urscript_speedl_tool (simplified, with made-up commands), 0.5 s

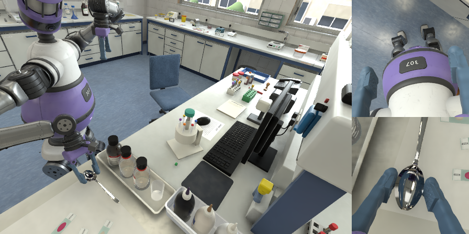R -258 603 385, 37 86 -35, -56 -9 -82, 38. L -315 315 881, 0 100 0, 10 0 -99, 100. Camera 1609, 7 61 79, 99 -11 0

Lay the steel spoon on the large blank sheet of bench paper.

right: speedl(in_tool([-0.052, 0.019, 0.070, 0.00, 0.02, 0.00]), a=5)
right: rq_move(179)
left: speedl(in_tool([0.000, 0.000, 0.000, 0.00, 0.00, 0.00]), a=5)
left: rq_move(0)
